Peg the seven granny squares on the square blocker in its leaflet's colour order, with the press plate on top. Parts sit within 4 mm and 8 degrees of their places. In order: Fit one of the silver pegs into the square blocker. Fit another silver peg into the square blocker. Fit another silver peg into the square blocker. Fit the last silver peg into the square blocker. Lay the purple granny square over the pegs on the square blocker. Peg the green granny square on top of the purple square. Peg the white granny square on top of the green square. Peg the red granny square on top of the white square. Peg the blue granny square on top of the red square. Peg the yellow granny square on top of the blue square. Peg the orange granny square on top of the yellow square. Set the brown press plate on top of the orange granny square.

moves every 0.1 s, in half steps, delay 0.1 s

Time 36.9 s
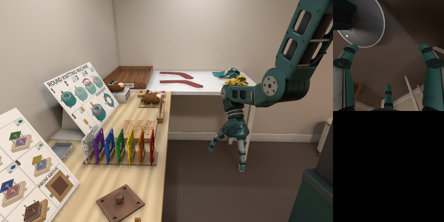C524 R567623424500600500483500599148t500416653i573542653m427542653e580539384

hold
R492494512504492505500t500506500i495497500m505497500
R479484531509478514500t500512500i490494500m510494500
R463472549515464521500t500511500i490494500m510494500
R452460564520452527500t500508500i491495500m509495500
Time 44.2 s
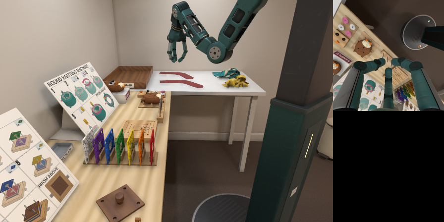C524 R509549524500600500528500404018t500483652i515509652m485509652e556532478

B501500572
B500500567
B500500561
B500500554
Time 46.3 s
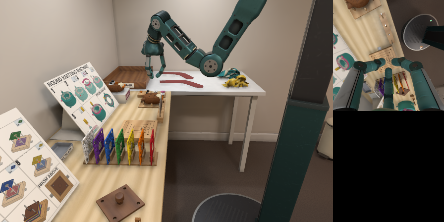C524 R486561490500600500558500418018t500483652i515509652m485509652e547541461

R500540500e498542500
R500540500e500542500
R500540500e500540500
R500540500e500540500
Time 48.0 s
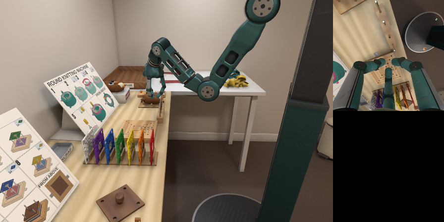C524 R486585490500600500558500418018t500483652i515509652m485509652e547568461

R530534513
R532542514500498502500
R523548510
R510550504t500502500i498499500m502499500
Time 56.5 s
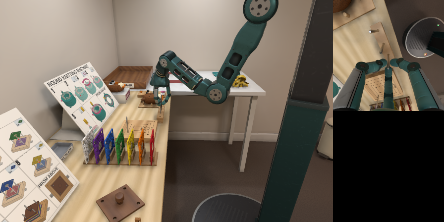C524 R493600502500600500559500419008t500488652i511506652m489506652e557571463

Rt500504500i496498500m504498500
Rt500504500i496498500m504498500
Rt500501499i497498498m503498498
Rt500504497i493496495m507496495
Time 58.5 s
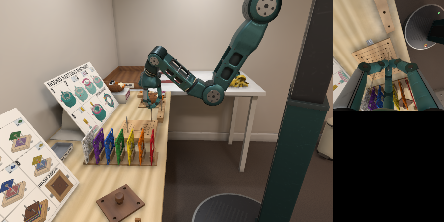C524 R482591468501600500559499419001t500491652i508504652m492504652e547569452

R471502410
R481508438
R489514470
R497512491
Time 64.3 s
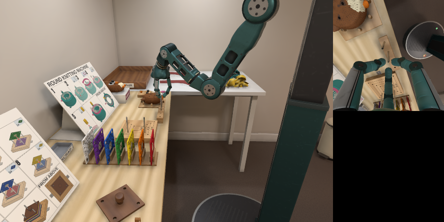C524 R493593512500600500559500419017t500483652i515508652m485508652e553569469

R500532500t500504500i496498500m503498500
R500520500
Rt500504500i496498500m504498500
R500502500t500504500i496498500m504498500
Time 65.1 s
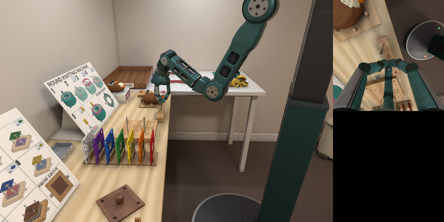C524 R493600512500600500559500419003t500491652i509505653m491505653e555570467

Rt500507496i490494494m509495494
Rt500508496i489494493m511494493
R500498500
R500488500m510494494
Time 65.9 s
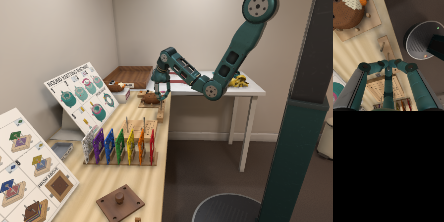C524 R493595512500600500559500419001t500491651i507504652m492505651e553569468

R470476464
R451486445
R438496428
R432502423
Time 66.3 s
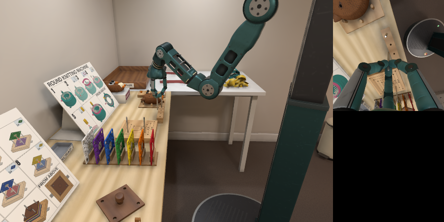C524 R487591505500600500559500419001t500491651i507504652m492505651e549567467

R430502423
R432500423
R432500423
R432502423
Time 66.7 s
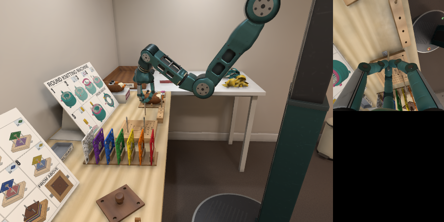C524 R471591487500600500559500419001t500491651i507504652m492505651e537563459

R438502428
R458508450
R478512474
R493510493
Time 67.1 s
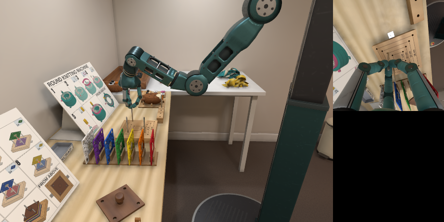C524 R459593474500600500559500419001t500491651i507504652m492505651e531559455

R498506500
hold
hold
hold
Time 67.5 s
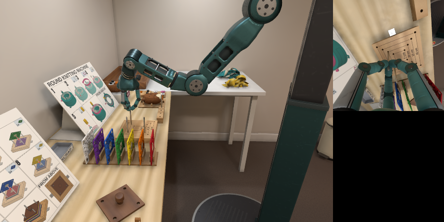C524 R459594473500600500559500419001t500491651i507504652m492505651e531559454

R502500502
R501502504
R500506502
R500510500
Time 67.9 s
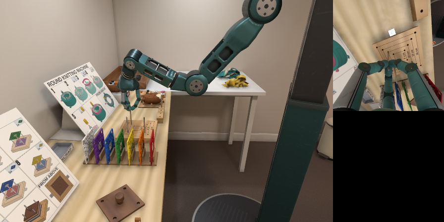C524 R459594474500600500559500419001t500491651i507504652m492505651e531559455

R500508500
Ri491494494m509493494
Ri491494494m509493494
Ri491494494m509493494
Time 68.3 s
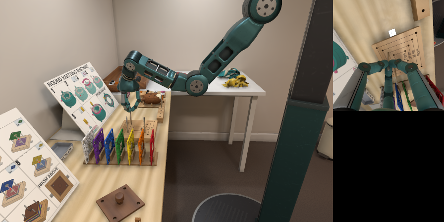C524 R459595474500600500559500419001t500491651i507504652m492505651e531559455

R500502500i491494494m509493494
R500512500i491493494m509493494
R500520500t500506497i493495496m507495496
R500522500t500502499i498498499m502498499
R500518502t500499500i501500500m499500500
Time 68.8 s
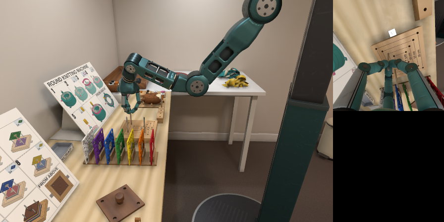C524 R459598474500600500559500419001t500491651i508504652m492505652e532560455

Rt500499500m499501500
R500502500t500498500i501501500m499501500
Rt500498500i502501500m498501500
Rt500495500i505503500m496502500
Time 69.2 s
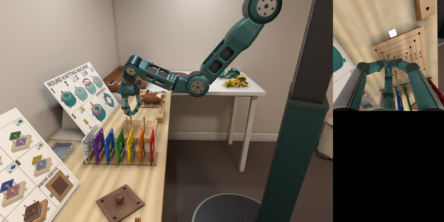C524 R459600474500600500559500419005t500489652i509505652m490506652e533560455

Rt500495500m496502500
Ri504502500
R500496500t500498501m498501501
R500482500
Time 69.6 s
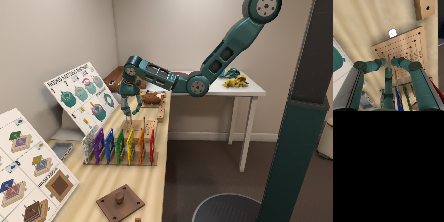C524 R459600474500600500559500419016t500484652i514508652m486508652e533560455

R500468500
R500462500
R501462504
R514470523
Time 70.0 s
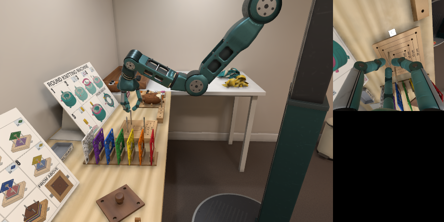C524 R459593474500600500559500419017t500483653i515508652m485508653e531559455

R531480544
R547488565
R559494581
R562498586
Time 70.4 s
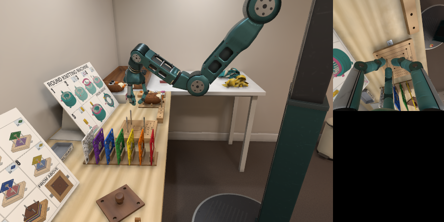C524 R468589487499600500559500419017t500483653i515508652m485508653e536562461

R564502586500500498500
R564502588
R562502588
R562502588
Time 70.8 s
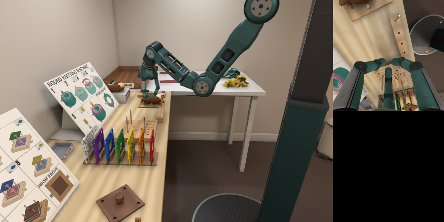C524 R482590506500600500559500419017t500483653i515508652m485508653e544565468

R560502586
R552502572
R541502554
R523500530
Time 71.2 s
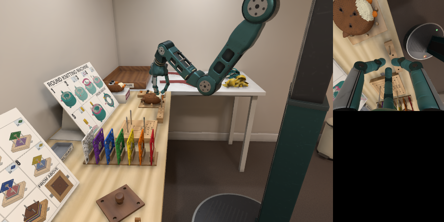C524 R493590521500600500559500419017t500483653i515508652m485508653e549566474

hold
hold
R498500500
R500502500
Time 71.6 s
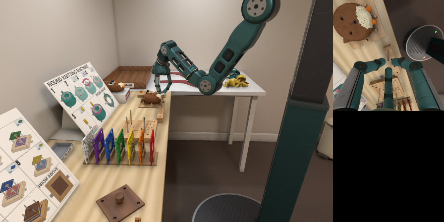C524 R494590523500600500559500419017t500483653i515508652m485508653e550566475

R500512498
R499526496
R499536496
R498540498t500503500i498499501m503498500
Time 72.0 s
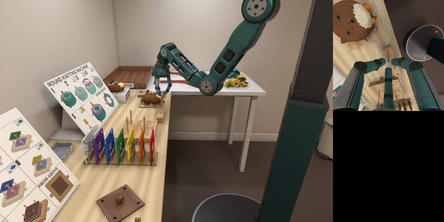C524 R494595522500600500559500419017t500483653i515508652m485508653e551567473

R500534500t500506500i497498501m505497500
R500520500i496498500m505497500
R500510500t500506500i495497500m505497500
Rt500505500i495497500m505497500
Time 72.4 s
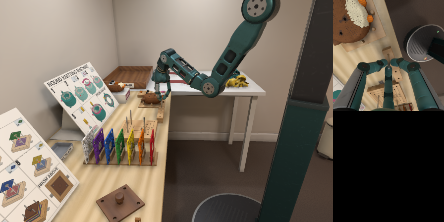C524 R494600522500600500559500419007t500489653i511507653m490506653e553568472

Rt500506500i495497500m506497500
Rt500502499i497498498m504498498
Rt500505496i492496494m508495494
Rt500509494i488493492m512493491
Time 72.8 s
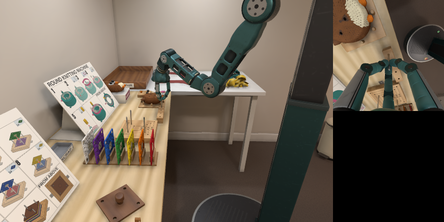C524 R494600522500600500559500419002t500491653i510505653m492504654e553568472

Ri487493492
hold
R502498500
R502486500
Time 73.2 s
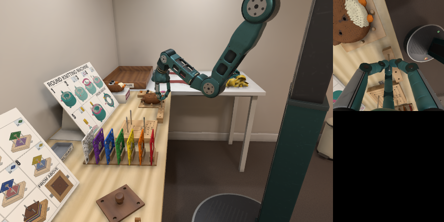C524 R494600522500600500559500419001t500492652i509505652m493504652e553568472

R500476500
R498470500
R499470496
R494470479500500502500
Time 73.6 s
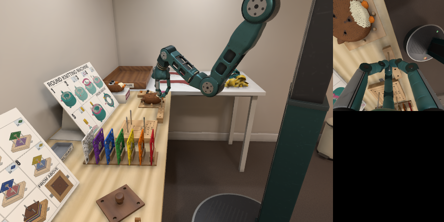C524 R494594522500600500559500419001t500492652i509505652m493504652e551567473

R485474457
R478486431
R471496410
R471502401
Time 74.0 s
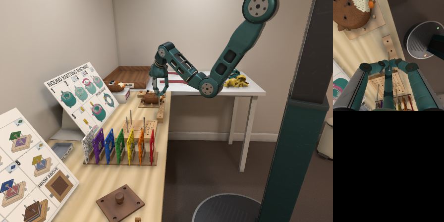C524 R490591511499600500559500419001t500492652i509505652m493504652e550567470

R469502401
R468502403
R470502403
R470502403
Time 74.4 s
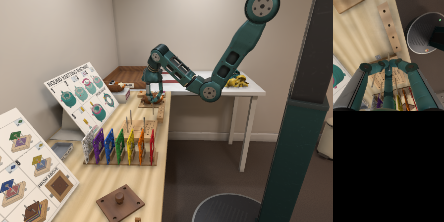C524 R482591487499600500559501419001t500492652i509505652m493504652e548568459

R471502410
R481508438
R491514468
R497512491
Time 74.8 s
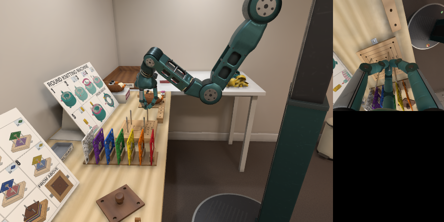C524 R478593473500600500559500419001t500492652i509505652m493504652e546568454

R498506500
hold
R500500500
hold
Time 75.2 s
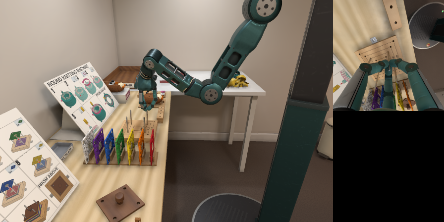C524 R478594473499600500559500419001t500492652i509505652m493504652e546568454

hold
R500502500
R498504498
R498504498
R498502500
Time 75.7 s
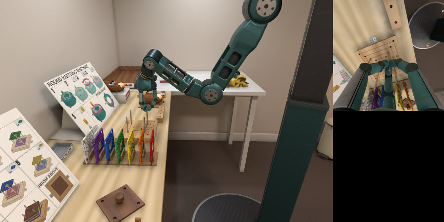C524 R478594472499600500559500419001t500492652i509505652m493504652e546568454

R500506500
R500508500
R500506500
hold
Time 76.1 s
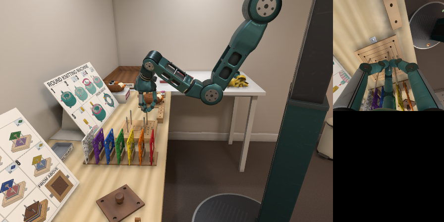C524 R478595472500600500559500419001t500492652i509505652m493504652e547568453

hold
R500512502
R501522504500500498500t500506497i491494495m509495495
R501522504t500502499i497498498m503498498
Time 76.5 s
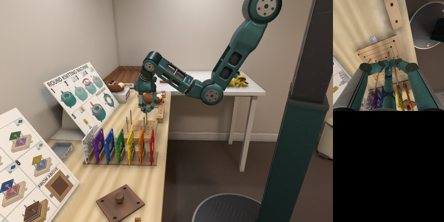C524 R478597473500600500559500419001t500492652i509505652m493504652e547569454

R500516502t500499500i501500500m499500500
Rt500499500i501501500m499501500
Rt500498500i501501500m499501500
Rt500498500i502501500m498501500
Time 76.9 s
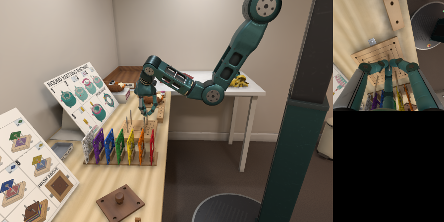C524 R478600473500600500559500419005t500490652i511506653m491505653e548569454

Rt500494500i505503500m495503500
Rt500494500m494503500
Rt500495500i503502500
hold
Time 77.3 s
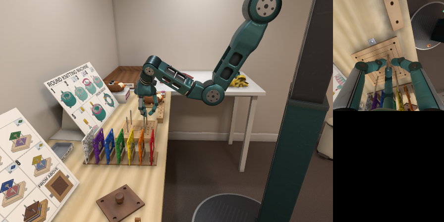C524 R478600473500600500559500419015t500484652i515509653m487508653e548569454

R500498500
R500484500
R500468500
R500460500
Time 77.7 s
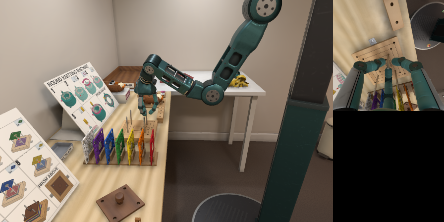C524 R478598473500600500559500419018t500483652i515509653m485509653e548569454

R496460497500498500500t500498500i501501500m498501500
R485466479502490502500
R473470459502482502500
R459476436503472505500t500499500
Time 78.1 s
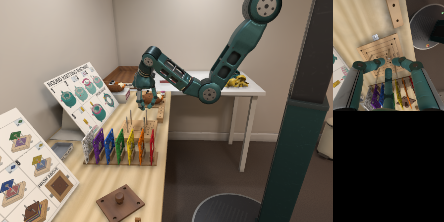C524 R475589469499600501564501424021t500481652i516509653m483510653e543566452

R447482420503466507500
R443488411503464507500
R443492411503464507500
R443496411503464507500
